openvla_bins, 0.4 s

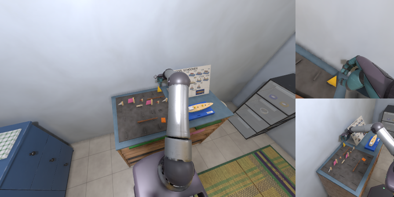R 120 -154 1045, -2 61 79, -25 -77 58, 16, tips 15 31 125, 24 62 125, 6 62 125, -10 40 66, -22 39 59. Base. Head -16 47. Camera 812, 0 -67 -74

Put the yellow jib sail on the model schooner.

128 144 146 128 129 129 40 128 128 128 128 128 128 128 128 128 128 128 128 128 128 128 128 128 128 128 128
